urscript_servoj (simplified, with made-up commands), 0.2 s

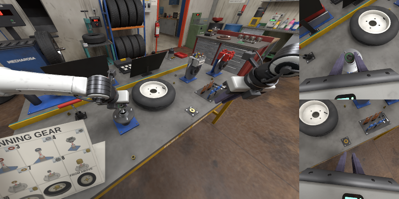R joints 110 72 -103 116 -99 76 45, 498 -340 1036, 42 -1 -91, 0 -100 1, 22. L joints 104 39 -111 117 -121 71 90, 533 155 976, 56 4 -83, 7 -100 0, 40. Torso joints 391. Base. Head 0 43. Camera 153 0 1365, 73 0 -68, 0 -100 0
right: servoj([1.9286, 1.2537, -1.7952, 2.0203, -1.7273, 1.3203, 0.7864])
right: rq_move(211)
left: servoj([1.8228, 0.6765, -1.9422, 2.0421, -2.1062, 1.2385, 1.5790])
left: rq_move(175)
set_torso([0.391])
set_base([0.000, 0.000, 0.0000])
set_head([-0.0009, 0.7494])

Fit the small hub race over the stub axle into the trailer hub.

left: servoj([1.7953, 0.6726, -1.9529, 2.0385, -2.1403, 1.2289, 1.5950])
left: rq_move(254)
set_base([0.000, 0.000, 0.0001])
